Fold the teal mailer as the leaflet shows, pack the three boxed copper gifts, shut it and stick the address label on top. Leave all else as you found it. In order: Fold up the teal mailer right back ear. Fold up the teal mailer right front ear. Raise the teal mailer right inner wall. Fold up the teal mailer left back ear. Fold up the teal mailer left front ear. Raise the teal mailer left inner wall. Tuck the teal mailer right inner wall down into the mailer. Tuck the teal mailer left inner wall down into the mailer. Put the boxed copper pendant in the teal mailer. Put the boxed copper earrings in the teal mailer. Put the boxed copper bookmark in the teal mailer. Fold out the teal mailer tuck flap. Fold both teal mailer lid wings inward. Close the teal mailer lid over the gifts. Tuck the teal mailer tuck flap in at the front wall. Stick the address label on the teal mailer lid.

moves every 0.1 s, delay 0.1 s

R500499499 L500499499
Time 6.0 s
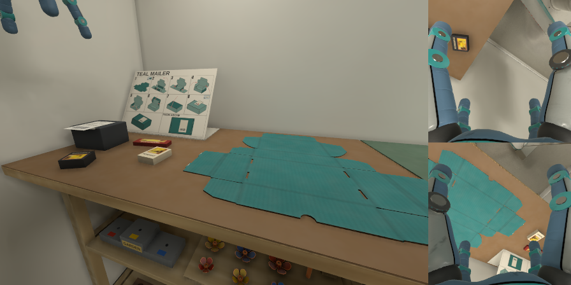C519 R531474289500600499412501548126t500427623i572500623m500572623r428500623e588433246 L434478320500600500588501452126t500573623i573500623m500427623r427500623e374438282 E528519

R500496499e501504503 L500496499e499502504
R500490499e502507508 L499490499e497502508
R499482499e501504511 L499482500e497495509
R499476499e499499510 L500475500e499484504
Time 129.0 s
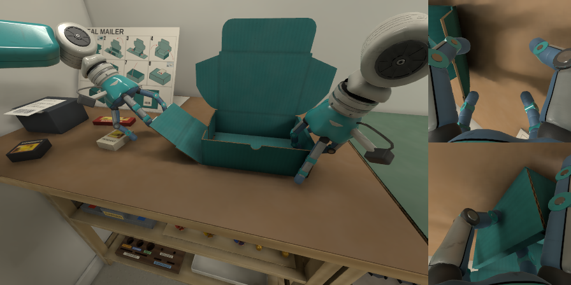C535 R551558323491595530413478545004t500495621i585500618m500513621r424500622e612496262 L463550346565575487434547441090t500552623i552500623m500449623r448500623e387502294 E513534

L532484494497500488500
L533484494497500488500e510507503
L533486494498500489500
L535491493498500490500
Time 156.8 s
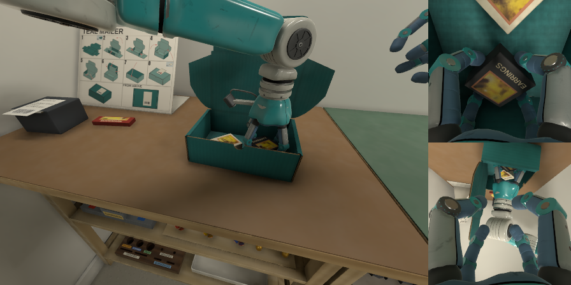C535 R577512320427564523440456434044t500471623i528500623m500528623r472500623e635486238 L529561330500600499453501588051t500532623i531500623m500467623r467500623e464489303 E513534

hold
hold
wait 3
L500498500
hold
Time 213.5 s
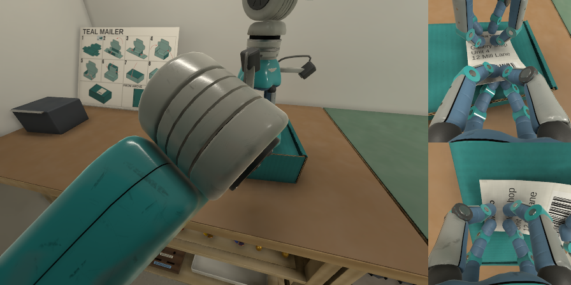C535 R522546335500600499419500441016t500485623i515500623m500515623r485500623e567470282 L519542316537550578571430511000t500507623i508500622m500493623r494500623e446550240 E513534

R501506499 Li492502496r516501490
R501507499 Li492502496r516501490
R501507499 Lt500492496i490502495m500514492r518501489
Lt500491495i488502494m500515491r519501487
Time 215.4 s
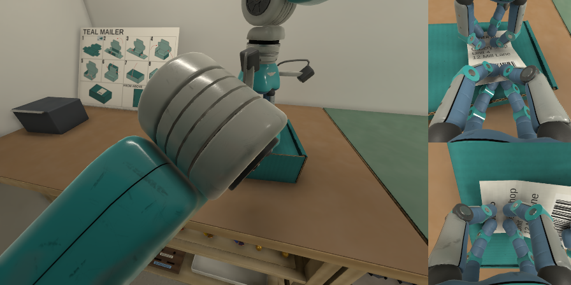C535 R522546335500600500419500441015t500486623i515500623m500515623r486500623e567471283 L519542316536550579571431511006t500510623i510500622m500491623r492500623e446550241 E513534

Ri500500501 Lt500511500i512500500m500490500r486500499
Li509500501m500490500r485500499
Rr496500501 Lr486500499
Rt500496502 Lt500502500r490500499
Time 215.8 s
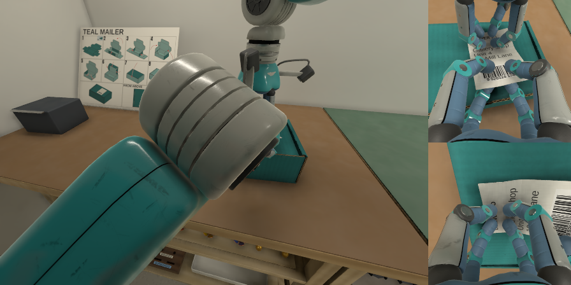C535 R522546335500600500419500441014t500487623i514500623m500514623r486500623e567471283 L519542316536550579571431511025t500520623i519500623m500481623r478500623e446550241 E513534

Rt500495502i501500500 Lr494500499
Rm500502500r496500502 L500498498
Rt500494502i502500500r496500502 L500497497r497500500
L500496494r499500500
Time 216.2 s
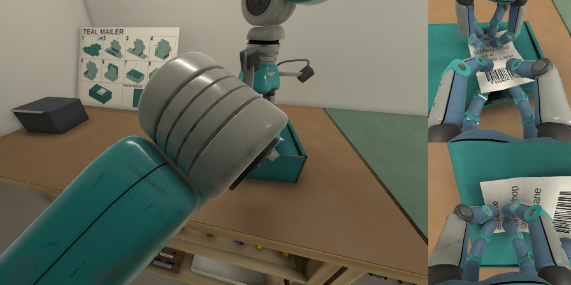C535 R522546335500600500419500441014t500487623i514500623m500514623r486500623e567471283 L519541316536550579571431511026t500520623i519500623m500480623r476500622e446550241 E513534

L500495490r500500501
Rt500494503r495500502 L499495485r501500500
Rt500493503i501500501m500501501 L498495481r502500500
L496494477r502500499
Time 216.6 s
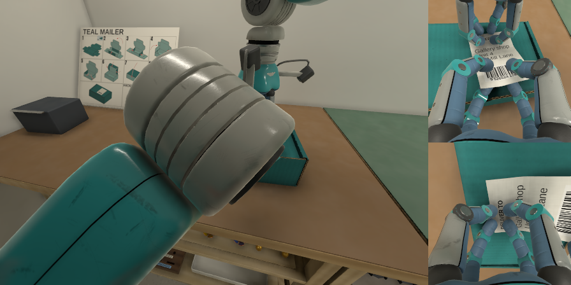C535 R522546335500600500419500441015t500487623i515500623m500515623r486500623e567471283 L518541312536550579571431511026t500520623i519500623m500480623r477500624e446551237 E513534

Rt500493503 L492491477501501499500r503500499
Rt500493503 L477487488507501499500
R501505500 L463485503513500498500r502500500e458506498
R501499499r496500502 L457485512515500497500
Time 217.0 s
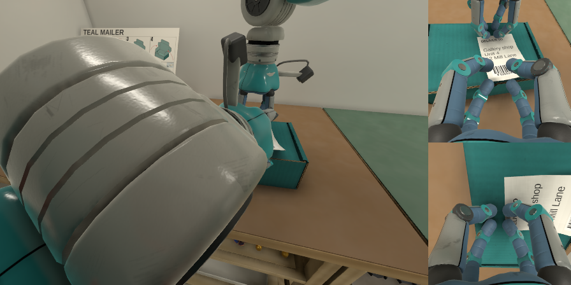C535 R522546335500600500419500441015t500486623i514500623m500514623r485500623e567471283 L508535307538541583570429503026t500520623i519500623m500480623r479500623e435553234 E513534

R500493496t500492503 L457487517515500498500
R499491484t500494502r498500501 L459490520513500498500
R496494473t500502499i499500500m500499500r502500499 L458492521512500498500
R497503478t500505498r503500499 L458494522511499498500
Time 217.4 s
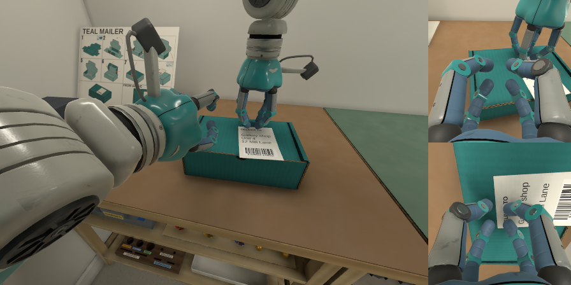C535 R521544328500600500419500441023t500479625i515500624m500515624r482500624e572467282 L490530315539522590568427488026t500520623i519500623m500480623r480500623e413551235 E513534

R498510489t500506498 L458497522510499498500
R499510496 L457500521509500499500
R499506498 L456501519507500499500
R500507498499500500500r501500500 L455503518506500499500
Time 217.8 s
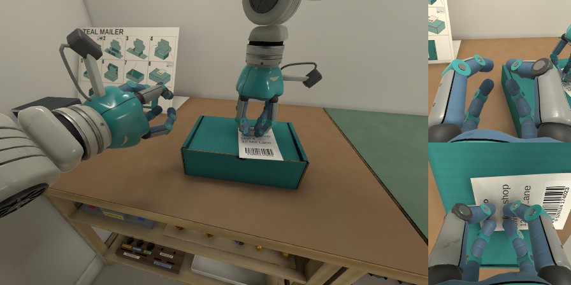C535 R521546326500600501419501441017t500484623i514500623m500514623r485500623e573468282 L471530325539508592566428479026t500520623i519500623m500480623r480500623e395546235 E513534

R500505498 L459503517505500499500
R500499498t500502500 L475501511503500500500
R499492495r501500500e502494500 L491500504
R497490483e506488499 L499499500501499500500
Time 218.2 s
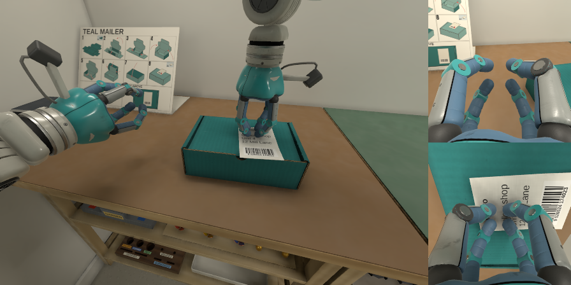C535 R520544324500600500419500441015t500486623i514500623m500514623r486500623e573467282 L459531330539504592565429475026t500520623i519500623m500480623r480500623e386541232 E513534

R496494473t500499500e510488498
R497504478t500499500e506496499
R499510490
R499509497r499500500
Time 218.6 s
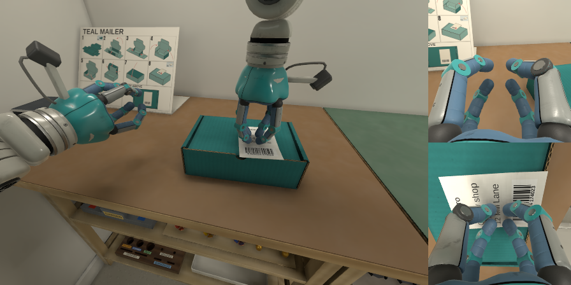C535 R519546317500600500419500441016t500485623i514500623m500514623r486500623e576464282 L459530330539503592566429475026t500520623i519500623m500480623r480500623e387542232 E513534

R499505498
R500505498
Rm500501500
Ri501500500
hold
Rm500501500
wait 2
Rt500499501r498500501
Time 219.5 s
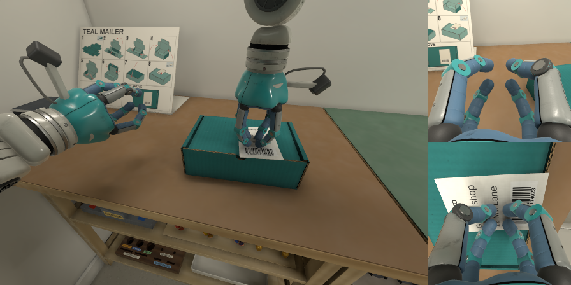C535 R519546317500600500419501441016t500486623i514500623m500515623r486500623e576464282 L459530330539503592566429475026t500520623i519500623m500480623r480500623e387542232 E513534

L501499500
L501499501
hold
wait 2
R499497498
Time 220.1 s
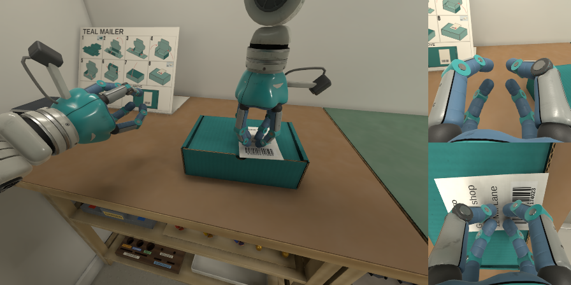C535 R519546317500600501419501441016t500486623i514500623m500515623r486500623e576464282 L459530330539503592566429475026t500520623i519500623m500480623r480500623e387542232 E513534

R501489498t500498501i501500500r497500501
R507476499t500499500r499500500
R515467498t500501500r501500500
R526467499e525479492
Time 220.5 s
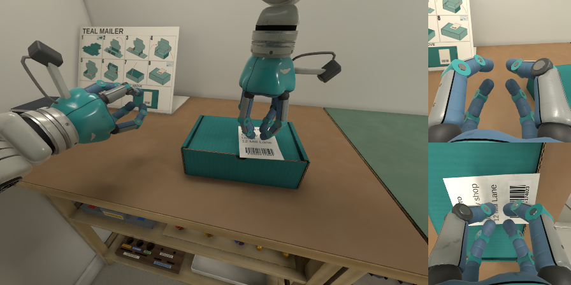C535 R523538316500600500419500441017t500484623i515500623m500515623r484500623e581459280 L459530330539503592566429475026t500520623i519500623m500480623r480500623e387542232 E513534

R537470501e530478489
R544479502i499500500
R544488502
R527494500
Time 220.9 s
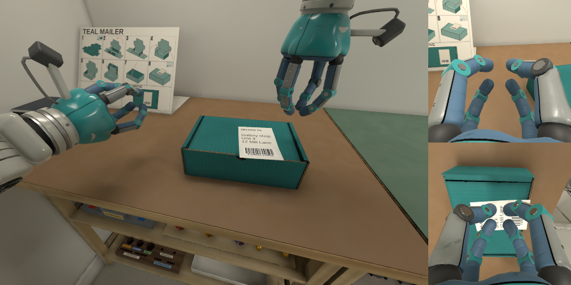C535 R542529317500600500419500441016t500486624i515500623m500515623r485500623e595453275 L459531330539503592566429475026t500520623i519500623m500480623r480500623e387542232 E513534

R509497499
hold
hold
hold
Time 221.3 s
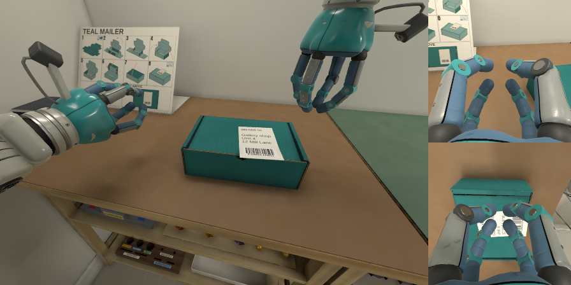C535 R543528317500600499419500441016t500486624i514500623m500515623r485500623e597453274 L459531330539503592566429475026t500520623i519500623m500480623r480500623e387542232 E513534

R500499500 L500499499e492495507
Le483488516
Le478483522
L500500499e479481525
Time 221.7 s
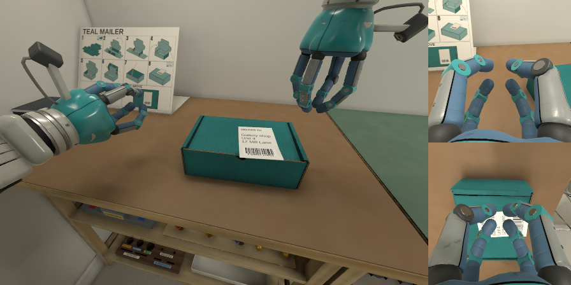C535 R543529317500600499419500441016t500486624i514500623m500515623r485500623e597453274 L459531330539503592566429475026t500520623i519500623m500480623r480500623e381537238 E513534

Le480479527
R500499500500500501500t500505500i496500500m500496500r505500500 L502499497498500500500e483480527
R499503502501501505500t500506500m500495500r506500500 L513499484494500500500e496492518
R499507504502501509500t500506500i495500500m500495500 L526501469490500501500
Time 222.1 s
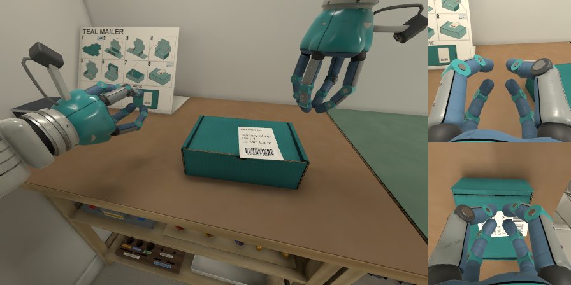C535 R542529318497600500419498442011t500489624i512500623m500513623r488500624e598454273 L462531327538507592565428478026t500520623i519500623m500480623r480500623e376531248 E513534

R499508504502500511500t500506499i495500500m500495500r506500499 L533501461489501501500
R499508505502500511500t500506500i495500500m500495500r506500500 L533501461488501501500
R498508506502501512500i495500500m500495500r506500500 L534501463488500501500
R498508506502501512500t500504499i494500499m500494499r506500499 L536503466489500501500
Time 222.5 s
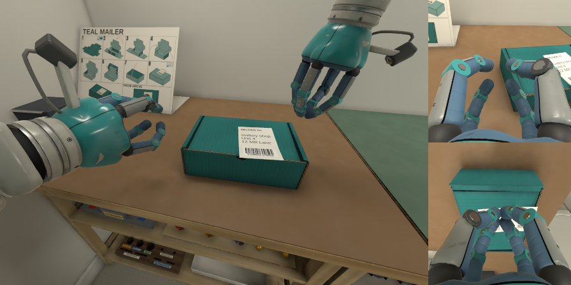C535 R541533320480598503420485442002t500493625i509500624m500509624r492500625e604460272 L476533310539523589567426491026t500520623i519500623m500480623r480500623e388540248 E513534

R499509505502501511500t500505497i494500497m500495497r507500496 L541507474489500501500
R498509505502501511500t500508496i492500496m500492496r510500495 L544510483490500501500
R498511505502501511500i492500496e509515496 L546512490491501501500
R499511505502501511500 L547513493491501500500
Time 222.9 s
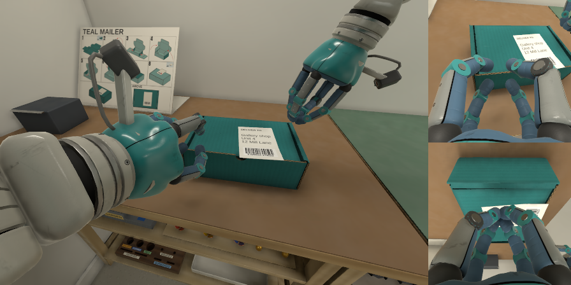C535 R540538323464593506423473443000t500494624i508500624m500507624r493500625e608467270 L495538302538538584568426502026t500520623i519500623m500480623r480500623e411549247 E513534

R500512504502500509500 L543513495492500500500
R499512503502500507500 L539512497494500501500e537501504
R499511501t500506496r508500495 L530512502496500500500e525498506
R499510500500500501500i493500496 L520512506498500500500
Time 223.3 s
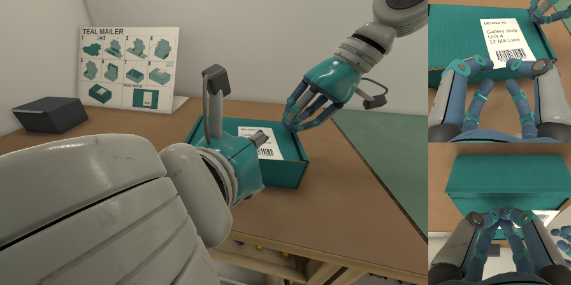C535 R540544325454589508425467442000t500494625i508500624m500507624r493500625e610474268 L512544301538546581568427509026t500520623i519500623m500480623r480500623e428551249 E513534

R499506499 L510507505
Rr508500496
Rt500509495i488500493m500488493r513500493
Rt500518488i476500483m500476483r525500482
